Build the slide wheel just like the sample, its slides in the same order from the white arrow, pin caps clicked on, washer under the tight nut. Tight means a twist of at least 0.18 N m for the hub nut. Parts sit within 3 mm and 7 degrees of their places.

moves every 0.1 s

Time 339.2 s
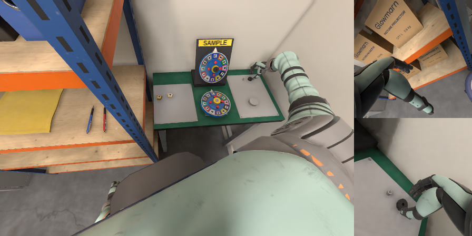C564 R618640394499600500491500600032t513517605i520562605m505562605e605585301 L429707239500600500542500409080t513510603i518411604m503410605e446612166

hold
hold
R499506499
R500512499
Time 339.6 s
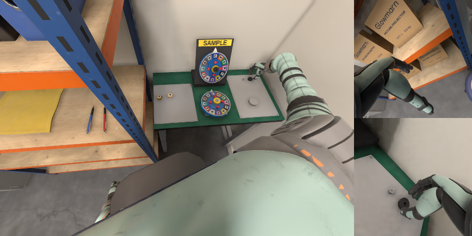C563 R619643394500600500491500600032t513517605i520562605m505562605e605585302 L429707240500600500542500409080t513510603i518411604m503410605e446612166

R500512500
R499510499
R499505499
hold
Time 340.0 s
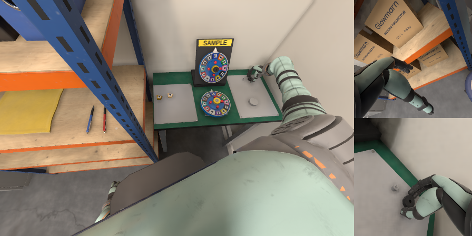C563 R619647394500600500491500600032t513517605i520562605m505562605e602587303 L429707239500600500542500409080t513510603i518411604m503410605e446612166

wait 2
Rt500505500i500496500m500495500
hold
Rt500505500i500496500m500495500
Rt500505500i500496500m500495500
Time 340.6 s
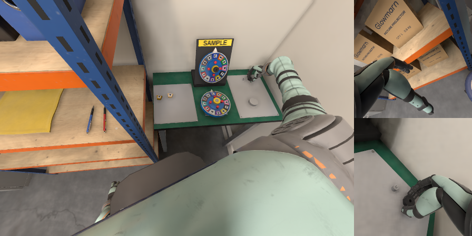C563 R619647394500600500491500600024t513521605i520558605m505557605e602587303 L429707240500600500542500409080t513510603i518411604m503410605e446612166

Rt500499500i500496500m500499500
Rt500499500i500496500
Rt500505499i500499500m500498499
Rt501511497i500499499m500496498
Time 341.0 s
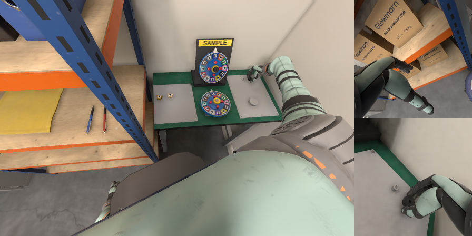C563 R619647394500600500491500600023t513521605i520556605m505556605e602587303 L429707240500600500542500409080t513510603i518411604m503410605e446612166

Rt501511498m500496499
Ri500497499
R499491499t500507499m500495499
R499478499
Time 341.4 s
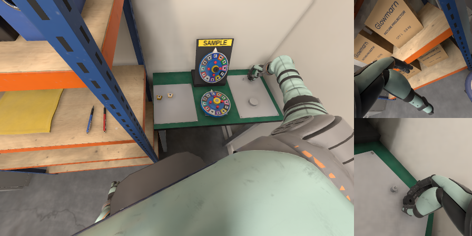C564 R618644394500600500491500600021t513522605i520556605m506557606e603586302 L429707239500600500542500409080t513510603i518411604m503410605e446612166

R496466496
R490460489500498500500t501508498
R484466484500491500500t501510497i499497499m499494498
R481480482500481500500t501511497i499496499
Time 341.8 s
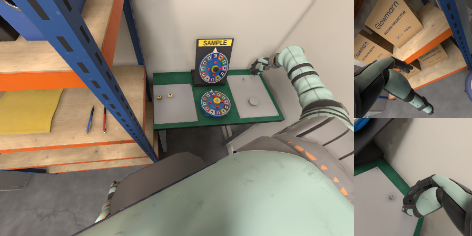C563 R613630389501600500481500598021t513523604i520556605m505556606e611582295 L429707240500600500542500409080t513510603i518411604m503410605e446612166

R477492478500470500500
R471497473500461500500
R468499471499457501500m500493497e499508495
R467499470499455501500e496507500
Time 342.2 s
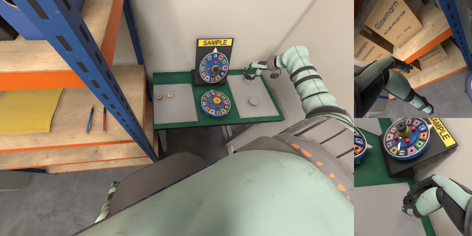C564 R601629377501600500430500571021t513523604i520556605m505556605e613583290 L429707239500600500542500409080t513510603i518411604m503410605e446612166

R465498469499454501500
R465498470499454501500
R465499471499455501500
R464499472499455500500
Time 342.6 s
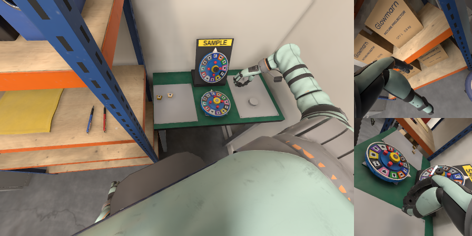C563 R586629364501600501401501510021t513523604i520556605m505556605e611584292 L429707240500600500542500409080t513510603i518411604m503410605e446612166

R462499473499454500500
R462498474499454501500
R462498475499455501500
R462498475499455500500
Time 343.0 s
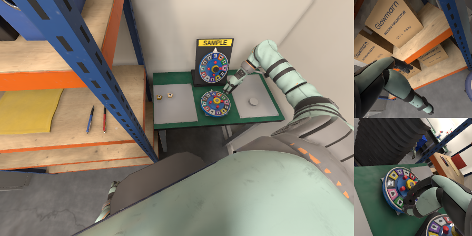C563 R569630353501600501417501444021t513523604i520556605m505556605e608583299 L429707240500600500542500409080t513510603i518411604m503410605e446612166

R464499477499458500500
R469499480499464501500
R477501484499474501500e488504511
R485503489499485500500
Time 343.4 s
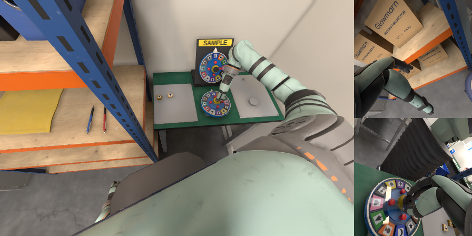C564 R558631345500600500452501412021t513523604i520556605m505556605e603583305 L429707239500600500542499409080t513510603i518411604m503410605e446612166

R491503494500493500500t500509498m500495498
R496501497t500508498i499497499
Rt499507499m500495499
hold
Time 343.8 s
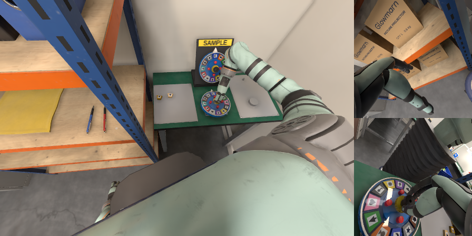C563 R556632344500600501455501411021t513522605i519556605m505556605e601584306 L429707240500600500542500409080t513510603i518411604m503410605e446612166

hold
R500498499
R501499499
R501502500
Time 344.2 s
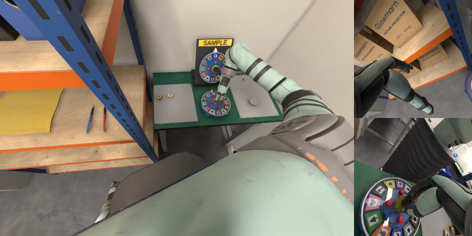C563 R556632345500600501455501411021t512522605i519555605m505556606e602584306 L429707240500600500542500409080t513510603i518411604m503410605e446612166

R500503500
R500501499
R500500499t501509498i500498500
Rt501510497i500497500m500495498
Rt501511497
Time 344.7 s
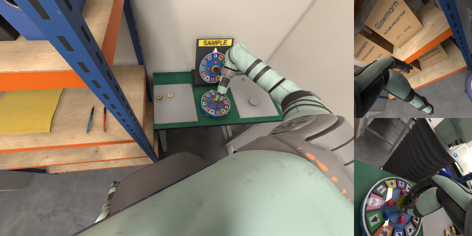C563 R556633345500600501455501411021t512522605i520555605m505556605e601585306 L429707240500600500542500409080t513510603i518411604m503410605e446612166

R500500499500502500500t501511497m500494498
R500500499500513500500
R500500499500525500500i499496499
R499500498500538500500e511514474
